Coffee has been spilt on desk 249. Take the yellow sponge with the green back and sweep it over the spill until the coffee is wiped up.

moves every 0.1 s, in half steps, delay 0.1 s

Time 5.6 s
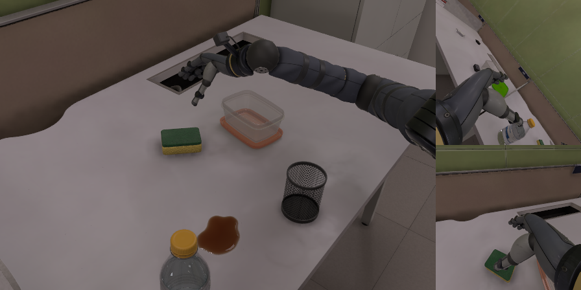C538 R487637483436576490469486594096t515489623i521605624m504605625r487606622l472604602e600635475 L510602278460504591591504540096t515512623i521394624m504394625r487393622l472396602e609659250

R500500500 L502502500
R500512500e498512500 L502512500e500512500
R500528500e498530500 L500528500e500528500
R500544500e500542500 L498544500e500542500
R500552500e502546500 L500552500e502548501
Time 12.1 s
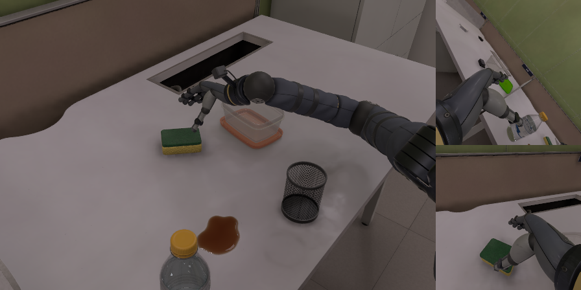C538 R486657481436576490469486594096t515489623i521605624m504605625r487606622l472604603e599653474 L510621278460504591591504540096t515512623i521394624m504394625r487393622l472396602e609678250

R481546480
R485550487
R488544494
R493536497
R494530499
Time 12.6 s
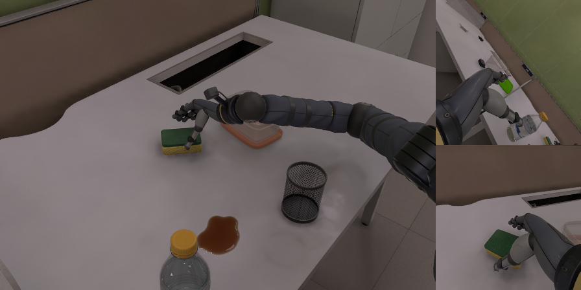C538 R482669478436576490469486594096t515489623i521605624m504605625r487606622l472603603e598654474 L510621278460504591591504540096t515512623i521394624m504394625r487393622l472396602e609678250

R494524499
R496520499
hold
R500504500
hold
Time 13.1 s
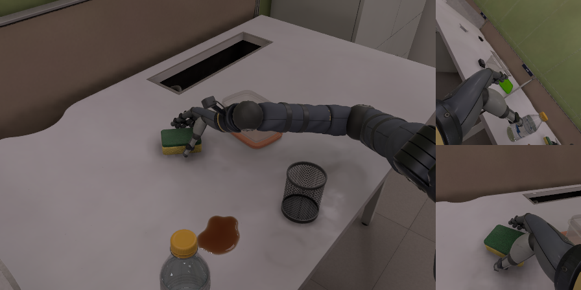C538 R481674478436576490469486594096t515489623i521605624m504605625r487606622l472603603e597655474 L510621278460504591591504540096t515512623i521394624m504394625r487393622l472396602e609678250

Rt500513501i500488501m500492500r500492500l500495502
Rt500516501i500484501m500488500r500488500l500493504
Rt500515501i500486501m500488500r500488500
Rt500506500i500495500m500488500r500489500l501493503
Rt500506500i500495500m500495500r500490500l501493503
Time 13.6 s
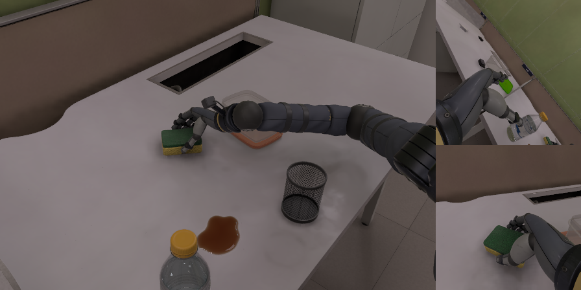C538 R481674478436576490469486594072t515504624i521590626m504592625r488593622l472597606e597655474 L510621278460504591591504540096t515512623i521394624m504394625r487393622l472396602e609678250

Rm500495500r500495500l500492502
Ri500495500m500496500r500497500l500494501
Rt500505500i500498500m500498500r500496500l500494500
Rt501512500i500495500m500497500
Rt501519499i500491500m500495499r500496500l500497500
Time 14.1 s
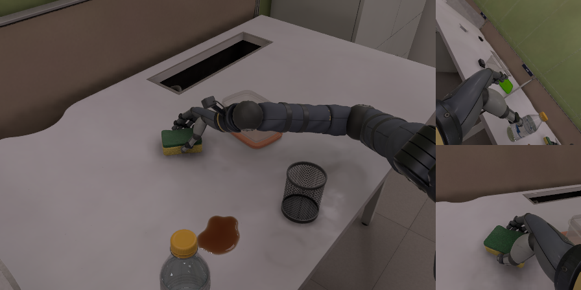C538 R481674478436576490469486594065t515507624i521587625m504586625r488584622l473585609e597655474 L510621278460504591591504540096t515512623i521394624m504394625r487393622l472396602e609678250

Rt501519498i500490500
Rt500514499m500494500r500495500l500497500
Rt500508499r500493500l500495500
Rt499505500m500495500r500493500l500495500
Rt499503500i500497500r500493500l500496500
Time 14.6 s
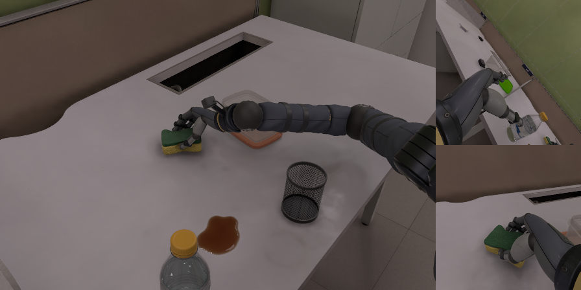C538 R481674478436576490469486594049t516517624i521581626m504582625r487581622l472580609e597655474 L510621278460504591591504540096t515512623i521394624m504394625r487393622l472396602e609678250

Rt499503500
Rt499503500i500498500l500498500
hold
Rt499503500i500499500
R501488496m500499500
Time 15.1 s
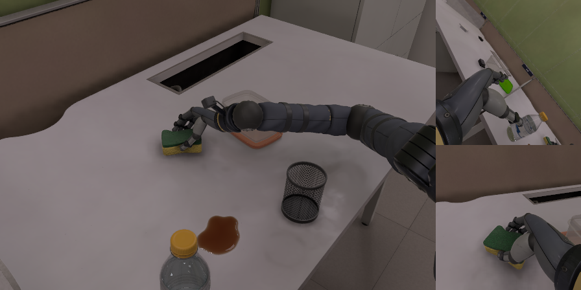C538 R481674478436576490469486594053t516512625i521581626m504580625r487577622l472577609e597655474 L510621278460504591591504540096t515512623i521394624m504394625r487393622l472396602e609678250

R503474487500502500500
R507466459500510500500
R512468429500516500500
R515478406500520500500
R517492397500522500500t500505500
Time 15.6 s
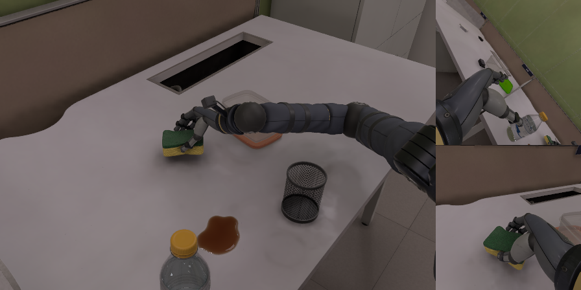C538 R483667467435576495477486596055t515511625i521581626m504581625r487577622l472577609e594654474 L510621278460504591591504540096t515512623i521394624m504394625r487393622l472396602e609678250

R519502395500522500500
R519504395500520500500e414434500
R518502401500518500500
R517502406500518500500
R515502423500516500500
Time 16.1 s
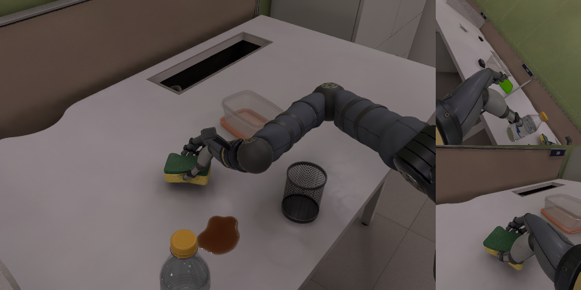C538 R488668441435576508495486599056t516510625i521581626m504581625r487577622l472577609e573640473 L510621278459504591591504540096t515512623i521394624m504394625r487393622l472396602e609678250

R510500446500512498500
R507500468500508498500
R503500485
hold
hold
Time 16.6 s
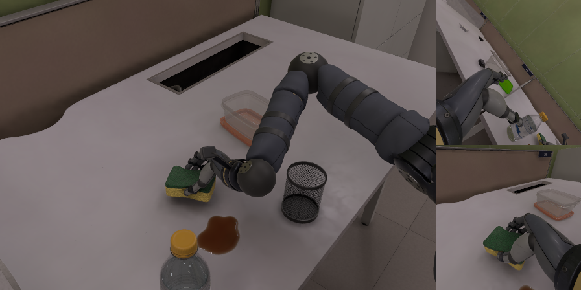C538 R490668430436576513504486599056t516510625i521581626m504581625r487577622l472577609e556616466 L510621278460504591591504540096t515512623i521394624m504394625r487393622l472396602e609678250

hold
R504510481
R508522463
R509528459500498498500e454444453
R510526463e458446450
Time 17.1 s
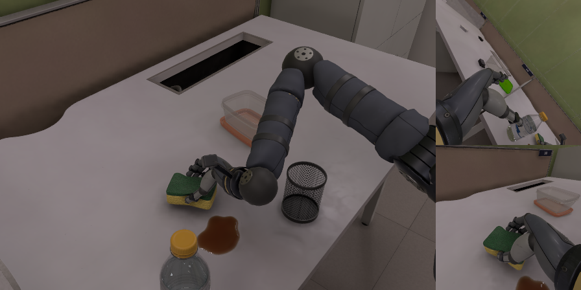C538 R491671426436576513503486599056t516510625i521582626m504581625r487577622l472577609e551611462 L510621278459504591591504540096t515512623i521394624m504394625r487393622l472396602e609678250

R516514453e452440435
R524506435e445434412
R527502422e444430390
R530500415e450436380
R530500415e458460389
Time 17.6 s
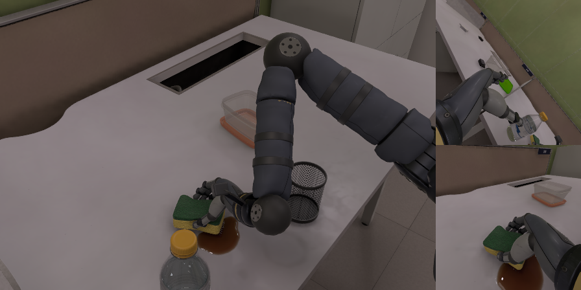C538 R496674410436576513503486599056t516510625i521582626m504581625r487577622l472577609e538595441 L510621278460504591591504540096t515512623i521394624m504394625r487393622l472396602e609678250

R530502415
R528502418
R528500418 L500500500
R530500419e478510423
R537500428e477532446
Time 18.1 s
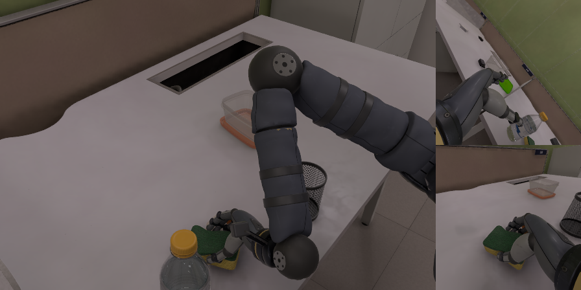C538 R504674387437576513503486599056t516510625i521582626m504581625r487577622l473577609e528590414 L510621278460504591591504540096t515512623i521394624m504394625r487393622l472396602e609678250

R551500464e482536477
R562502502
R551502535e505492511
R527500555e512480534
R498500572e519480565
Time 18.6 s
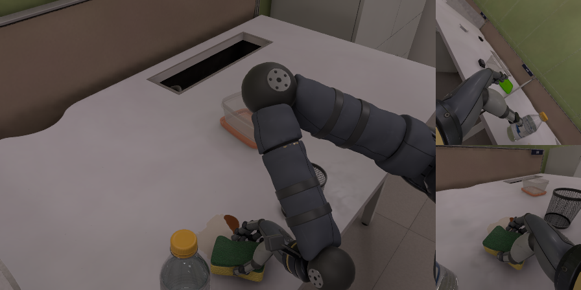C538 R517674385437576512502486599056t516510625i521582626m504581625r487577622l472577609e525594407 L510621278460504591591504540096t515512623i521394624m504394625r487393622l472396602e609678250

R478500583e529472573
R471500587e536474584
R470498585e541486587
R470500585e545498594
R470500585
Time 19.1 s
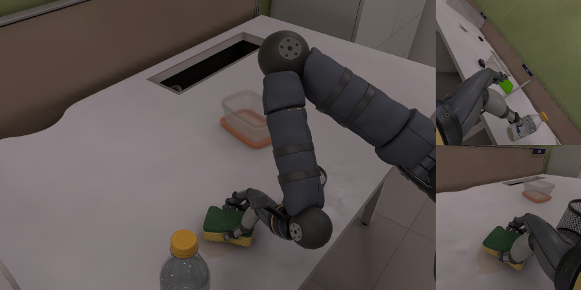C538 R511674406437577512502486599056t516510625i521582626m504581625r487577622l472577609e533588427 L510621278460504591591504540096t515512623i521394624m504394625r487393622l472396602e609678250

R471498587
R470494585
R471480581
R472466572e571472547
R476464557
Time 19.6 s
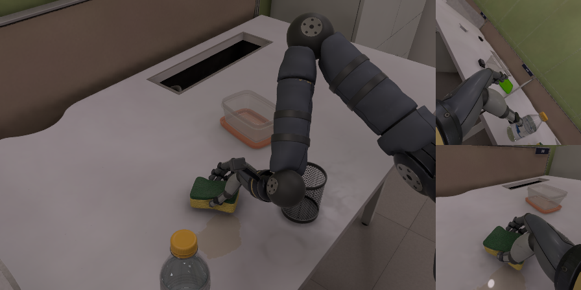C538 R503671428437577511502487599056t516510625i521582626m504581625r487577622l472577609e550589451 L510621278460504591591504540096t515512623i521394624m504394625r487393622l472396602e609678250

R482472539502502501500
R490484521
hold
hold
hold
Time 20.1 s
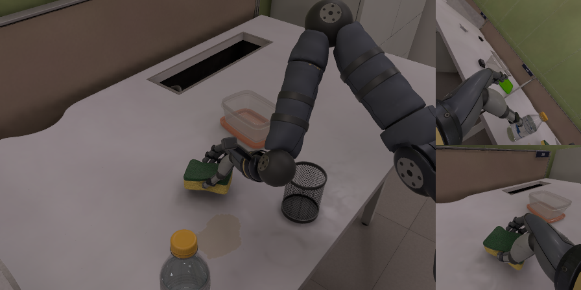C538 R500667436437576512503486599056t516510625i521582626m504581625r487577622l472577609e559583455 L510621278460504591591504540096t515512623i521394624m504394625r487393622l472396602e609678250

R495500513500498500500
R486500530500494500500
R476498555500488500500
R468496575500484500500
R465496586500480500500e546466504
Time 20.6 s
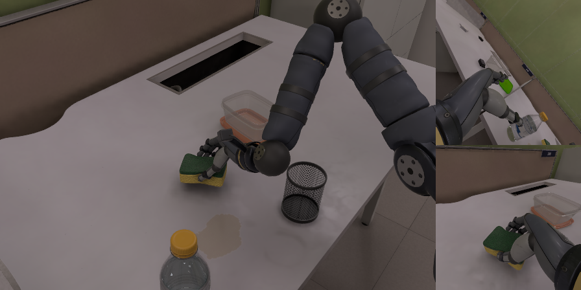C538 R496667444436577508496486599056t516510625i521582626m504581625r487577622l472577609e563580456 L510621278460504591591504540096t515512623i521394624m504394625r487393622l472396602e609678250

R464496591500480500500e539474501
R462496591500480500500e532486505
R461498589500480502500e525498511
R462504585502480501500
R468512575502484500500
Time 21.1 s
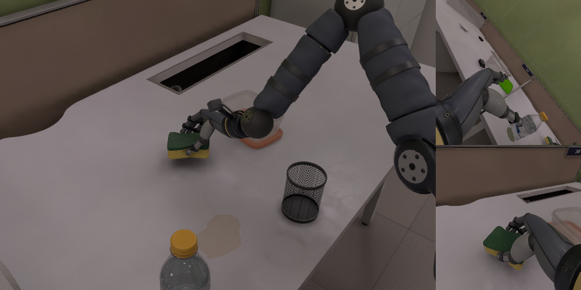C538 R485666467435576496478486597056t516510625i521582626m504581625r487577622l472577609e573575458 L510621278460504591591504540096t515512623i521394624m504394625r487393622l472396602e609678250

R478520554500488500500
R485526532500492500500
R493526516500496500500
R497520507
R499512502
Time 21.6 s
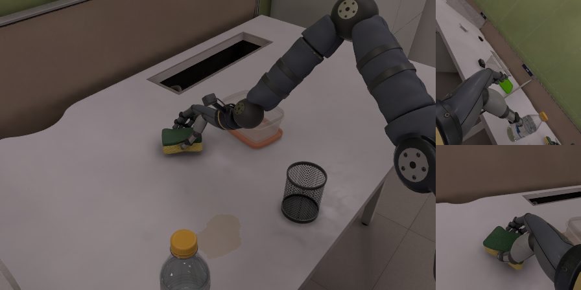C538 R481672477436576490469486594056t516510625i521582626m504581625r487577622l472577609e574582463 L510621278460504591591504540096t515512623i521394624m504394625r487393622l472396602e609678250

hold
hold
hold
Rt499504500i499500500m500500499r500499500l500502501
Rt499498500i500505500m500506500r500507500l500508501
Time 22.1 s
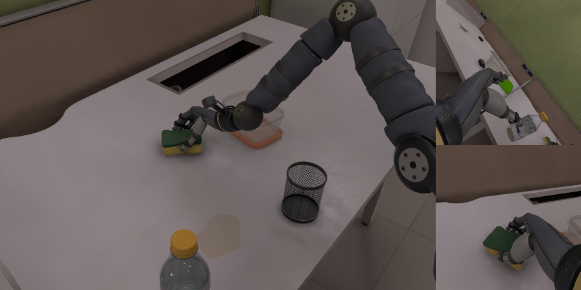C538 R481674478436576490470486594056t516510625i521582626m504581625r487577622l472577609e573583464 L510621278460504591591504540096t515512623i521394624m504394625r487393622l472396602e609678250

Rt499491500i500511500m500512500r500515500l500515499
Rt499490499i500512499m500513500r501515500l500516497
Rt499491499i500509499r501513499
Ri500504500r500506499l500505498
Rt500498500l500502499
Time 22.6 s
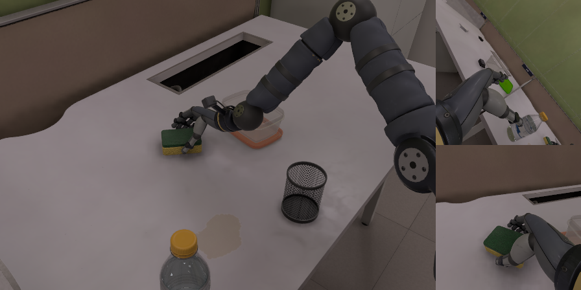C538 R481673477436576490470486594082t515498624i521596625m504595625r488595622l472595607e573583464 L510621278460504591591504540096t515512623i521394624m504394625r487393622l472396602e609678250

hold
R502490500t500493499i500504500m500508500r500508500l500507497
R504476501t500490499i500510499m500511500r500510500
R511454504r500509500e532474495
R519430510l499505497e557468499
